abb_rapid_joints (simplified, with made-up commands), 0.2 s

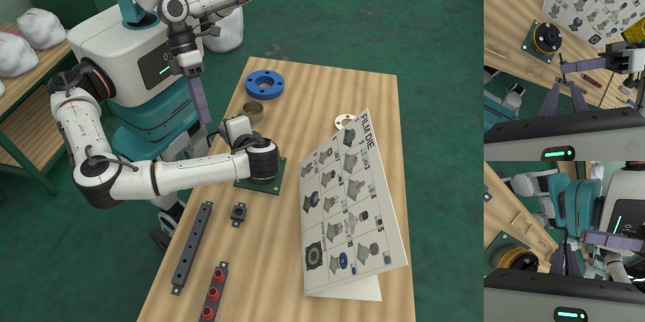R joints 93 28 -93 76 -28 101 -7, 357 -51 233, -75 43 -50, -44 25 86, 6. L joints 120 9 -79 123 -86 85 -3, 311 -69 273, 42 -24 -87, 75 -45 49, 28. Torso joints 386. Base. Camera 734 -472 824, -37 49 -79, 82 58 -3
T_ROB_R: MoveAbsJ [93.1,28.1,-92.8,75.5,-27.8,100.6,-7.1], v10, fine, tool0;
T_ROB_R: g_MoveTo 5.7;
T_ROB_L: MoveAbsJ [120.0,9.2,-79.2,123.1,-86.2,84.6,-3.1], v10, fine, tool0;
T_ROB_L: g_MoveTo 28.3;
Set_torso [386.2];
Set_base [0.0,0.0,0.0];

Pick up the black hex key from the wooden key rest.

T_ROB_R: MoveAbsJ [93.0,28.1,-92.8,75.6,-27.9,100.5,-7.1], v10, fine, tool0;
T_ROB_R: g_MoveTo 0.0;
T_ROB_L: MoveAbsJ [118.5,7.2,-82.3,122.8,-90.3,82.5,-0.7], v150, fine, tool0;
Set_base [0.0,0.1,0.0];
